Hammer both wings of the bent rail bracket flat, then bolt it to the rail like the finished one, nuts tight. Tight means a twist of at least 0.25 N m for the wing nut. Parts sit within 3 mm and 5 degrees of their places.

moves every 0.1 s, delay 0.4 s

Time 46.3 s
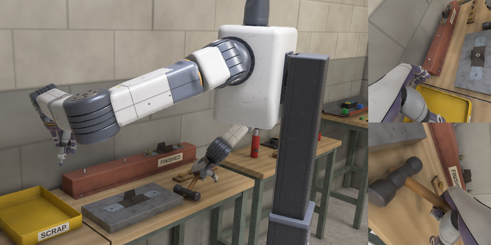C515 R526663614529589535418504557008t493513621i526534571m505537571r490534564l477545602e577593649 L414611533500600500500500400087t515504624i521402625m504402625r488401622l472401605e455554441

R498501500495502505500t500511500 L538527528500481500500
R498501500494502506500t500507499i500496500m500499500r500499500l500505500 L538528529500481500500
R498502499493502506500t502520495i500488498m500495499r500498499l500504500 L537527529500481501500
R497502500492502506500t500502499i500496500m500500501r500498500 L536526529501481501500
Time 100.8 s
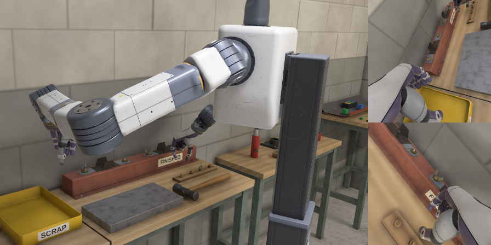C515 R503649648497600500409497541024t515520624i515574625m506544574r490540566l479539560e583550673 L413611533500600500499500400064t515492624i521414626m504414626r487414622l472412609e457560442

hold
hold
hold
R500508500t500506500i500495500
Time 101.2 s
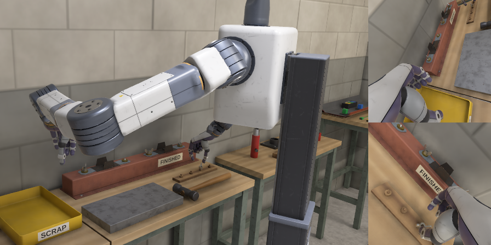C515 R521653656499600500413499550024t515520624i515574625m506544574r490540566l479539560e592544672 L414611533500600500499500400064t515492624i521414626m504414626r487414622l472412609e457560442

R501516500500501500500
R501520501t500506500
R500518501500501499500t500505500i500495500
R500511500t500504500
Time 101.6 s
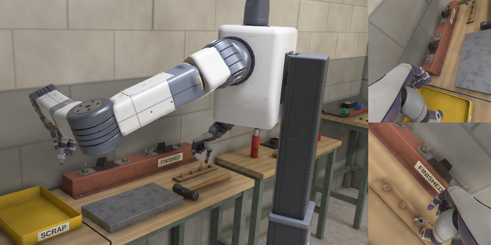C515 R522654656499600500414500550024t515520624i515574625m506544574r490540566l479539560e592544671 L413611533500600500499500400064t515492624i521414626m504414626r487414622l472412609e457560442

R500504499500501500500t500504500i500495500
Rt500504500i500495500
Rt500504500i500495500
Rt500504500i500495500
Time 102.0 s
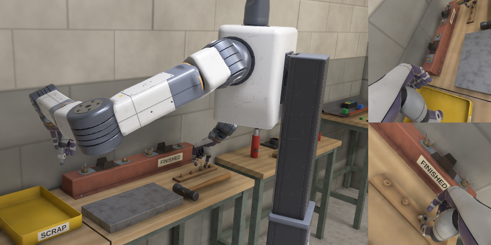C515 R523661657500600500414500551015t515526624i516569625m506544574r490540566l479539560e590549671 L413611533500600500499500400064t515492624i521414626m504414626r487414622l472412609e457560442

Rt500504500i500495500
Ri500495500
Rt500503499i500497499
Rt500506498i501495498m500500497r500500498l500500498
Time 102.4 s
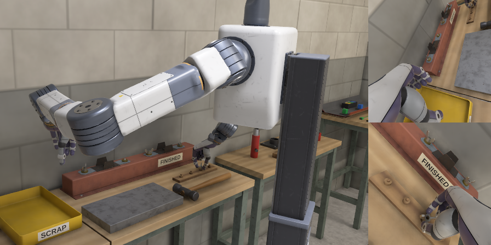C515 R523662657500600500415500552007t515531624i516563626m506544574r490540566l479539560e589550671 L413611533500600500499500400064t515492624i521414626m504414626r487414622l472412609e457560442

R500499500r500500497l501500497
R500495500t500508498i501493498m500500497
R500489500m500500497r500500497l501500497
R500484500m500500497r500500497
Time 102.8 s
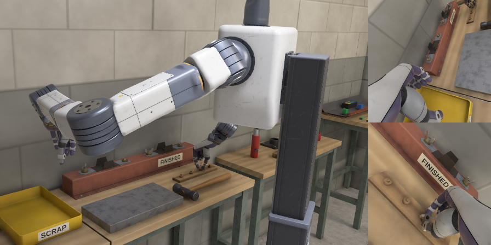C515 R523662657500600500415500552005t515532625i515560626m506544574r490540566l479539560e589550671 L413611533500600500499500400064t515492624i521414626m504414626r487414622l472412609e457560442

R500484500
R500489500m500500497r500501498l500501499
hold
hold
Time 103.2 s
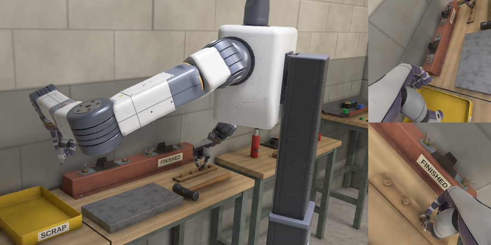C515 R523660657500600500415500552004t515533624i516560626m506544571r490540563l479539556e590548671 L413611533500600500499500400064t515492624i521414626m504414626r487414622l472412609e457560442

hold
R487496496500498500500
R472490492500495500500
R457485487500493500500e480507503
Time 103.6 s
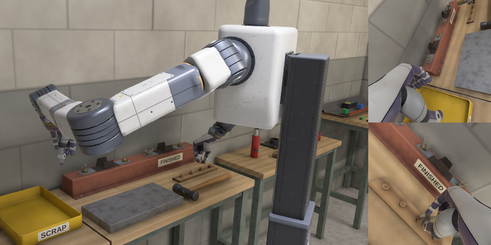C515 R523655657500600500415500552004t515533624i516560626m506544568r491541560l479540555e592545671 L413611533500600500499500400064t515492624i521414626m504414626r487414622l472412609e457560442

R451483485500492500500e474507504
R446482484500492500500
R446482484501492500500
R446483484500492500500
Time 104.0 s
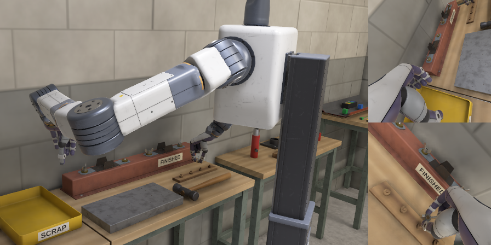C515 R518653655500600500413500549004t515533624i516560626m506544567r491541560l479540554e590546672 L414611533500600500499500400064t515492624i521414626m504414626r487414622l472412609e457560442

R445485483500491500500
R445489483500491500500
R444492483500491500500t502507498r499501499
R443494483500491500500e451507492
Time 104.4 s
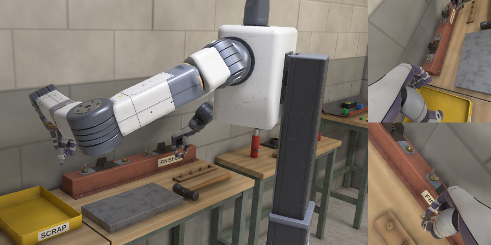C515 R494646649500600500408500538004t515533624i516560626m506544567r491541560l479540554e575551674 L413611533500600500499500400064t515492624i521414626m504414626r487414622l472412609e457560442

R444496483500491501500e450503490
R445498483500492501500
R448502484500492500500
R456506487500493500500
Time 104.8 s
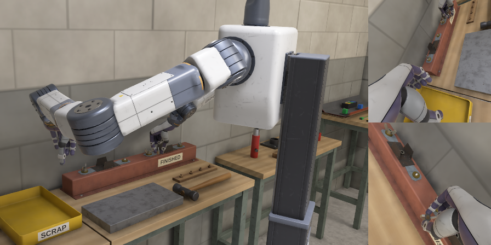C515 R474642644500600500404500528004t515533624i516560626m506544567r490541560l479540554e562554673 L413611533500600500499500400064t515492624i521414626m504414626r487414622l472412609e457560442

R467509490500495501500
R483507495
hold
hold
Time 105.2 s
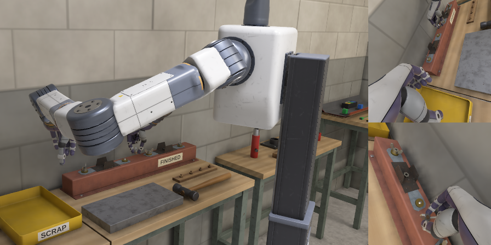C515 R449641637500600500401500514004t516534624i516560626m506544567r490542559l479540554e538556667 L413611533500600500499500400064t515492624i521414626m504414626r487414622l472412609e457560442

hold
hold
hold
R500504500t500507498
